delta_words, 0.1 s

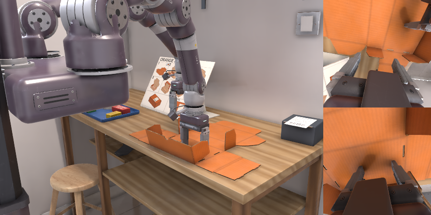R 103 413 967, 0 100 0, 65 0 -76, 82. L 75 329 1148, -4 100 -4, -75 -6 -66, 94. Base. Camera 428, -1 26 96, 100 3 0

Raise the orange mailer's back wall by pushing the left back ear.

R left 1 down 8 near 2 tipnear 1 open 1 L down 18 tipnear 1 tipleft 1 open 1 B500500500
